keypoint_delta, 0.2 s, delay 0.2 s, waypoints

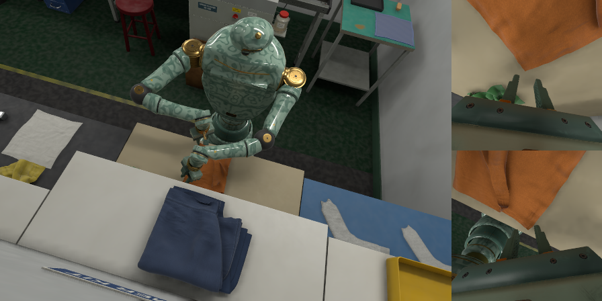R -8 1135 633, 0 100 0, -89 0 -46, 31. L -79 1138 422, -33 93 -18, 49 0 -87, 31. Base. Camera 1198, 9 89 46, 99 -10 0

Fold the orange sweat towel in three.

R501506500500499499499499501 L499505502503501500501501499 B500500500
